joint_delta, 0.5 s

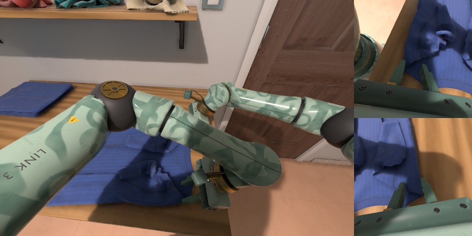R joints 97 30 -91 87 -91 63 -61, 581 -23 796, -1 61 -79, 100 2 1, 37. L joints 110 -20 -109 91 155 -133 70, 340 -28 793, -2 61 -79, 100 2 -1, 36. Torso joints 172. Base. Head 0 45. Camera 228 0 1205, 71 0 -71, 0 -100 0

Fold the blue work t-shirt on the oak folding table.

R489504495513490485514500 L483519492517473509498500 B500500500
